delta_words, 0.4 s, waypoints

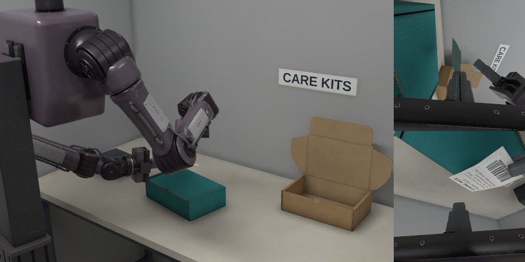R -29 632 1648, 2 83 56, -100 0 4, 0. L -122 675 1605, 89 11 45, 8 -99 7, 0. Base. Camera 832, -1 33 94, 100 3 0

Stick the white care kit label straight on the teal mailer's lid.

R right 0 tipaway 0 open 1 L right 20 down 9 near 15 tipaway 0 close 1 B500500500
